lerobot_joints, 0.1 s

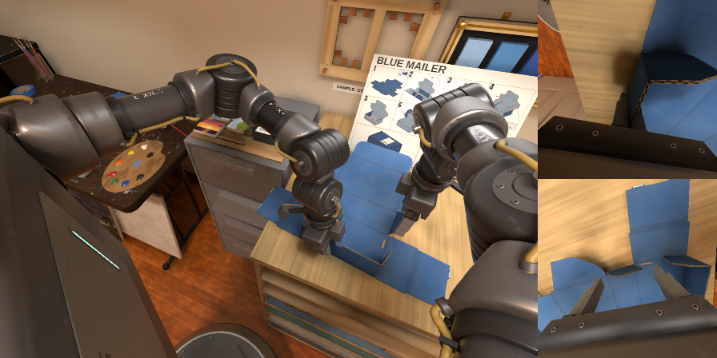R joints 96 -6 -120 44 -72 26 31, 647 -73 65, 0 0 -100, -93 -36 0, 86. L joints 83 10 -100 100 -67 -13 106, 476 2 -3, 9 -23 -97, 95 33 1, 3. Torso joints 763. Base. Camera 205 -134 584, 39 52 -76, 77 -63 -3
{"right_j1.pos": 96.0, "right_j2.pos": -6.1, "right_j3.pos": -119.7, "right_j4.pos": 44.0, "right_j5.pos": -72.5, "right_j6.pos": 25.9, "right_j7.pos": 31.2, "right_grip.pos": 78, "left_j1.pos": 83.0, "left_j2.pos": 9.7, "left_j3.pos": -100.1, "left_j4.pos": 99.5, "left_j5.pos": -66.6, "left_j6.pos": -13.3, "left_j7.pos": 106.1, "left_grip.pos": 2, "t1.pos": 763.0, "forward.pos": 0.0, "left.pos": 0.0, "turn_left.pos": 0.0}

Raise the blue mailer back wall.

{"right_j1.pos": 91.8, "right_j2.pos": -8.6, "right_j3.pos": -122.6, "right_j4.pos": 36.8, "right_j5.pos": -70.0, "right_j6.pos": 27.1, "right_j7.pos": 31.1, "right_grip.pos": 78, "left_j1.pos": 81.5, "left_j2.pos": 9.7, "left_j3.pos": -100.8, "left_j4.pos": 97.6, "left_j5.pos": -65.5, "left_j6.pos": -13.5, "left_j7.pos": 104.7, "left_grip.pos": 0, "t1.pos": 761.8, "forward.pos": 0.0, "left.pos": 0.0, "turn_left.pos": 0.0}
